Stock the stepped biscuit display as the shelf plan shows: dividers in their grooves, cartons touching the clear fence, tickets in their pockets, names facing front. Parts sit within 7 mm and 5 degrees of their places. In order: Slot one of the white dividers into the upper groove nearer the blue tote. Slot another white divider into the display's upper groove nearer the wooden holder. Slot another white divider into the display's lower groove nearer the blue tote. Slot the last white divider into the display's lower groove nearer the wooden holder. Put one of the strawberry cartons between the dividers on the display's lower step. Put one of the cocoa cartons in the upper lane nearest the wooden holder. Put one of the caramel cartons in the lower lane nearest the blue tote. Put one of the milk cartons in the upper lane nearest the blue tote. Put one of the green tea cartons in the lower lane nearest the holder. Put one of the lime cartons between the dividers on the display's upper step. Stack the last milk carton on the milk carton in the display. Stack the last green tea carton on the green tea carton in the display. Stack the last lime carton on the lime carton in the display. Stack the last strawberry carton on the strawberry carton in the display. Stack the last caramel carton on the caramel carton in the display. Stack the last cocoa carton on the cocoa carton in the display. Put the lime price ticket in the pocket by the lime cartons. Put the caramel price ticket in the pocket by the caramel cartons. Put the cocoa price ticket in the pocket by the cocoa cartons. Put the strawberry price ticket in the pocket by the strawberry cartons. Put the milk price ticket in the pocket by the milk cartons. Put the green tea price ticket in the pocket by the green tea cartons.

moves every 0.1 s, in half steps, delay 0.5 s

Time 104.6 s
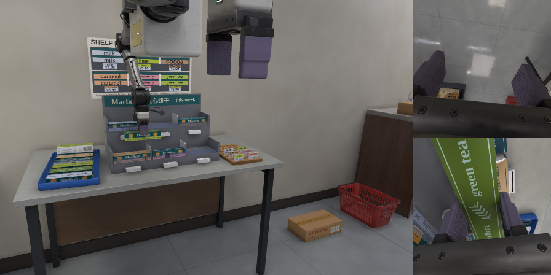C515 R424591596501600500539500408045e394480636 L511507353500600500462500592094e429458362

R606504540500498500500e540550493
R602506538500498500500e545548493
R603506540e553548492
R603506540e560548491
R598504537e561542489
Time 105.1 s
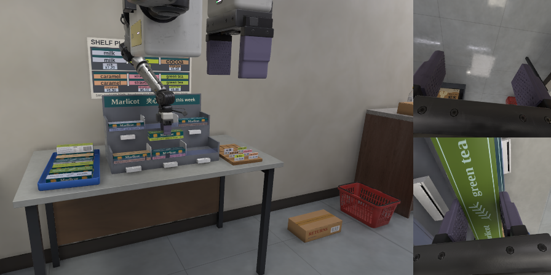C515 R452593607500600500540500409045e401490636 L511507353500600500462500592094e429458362

R587504534e558536489
R564504525
R543504517
R521500508
hold
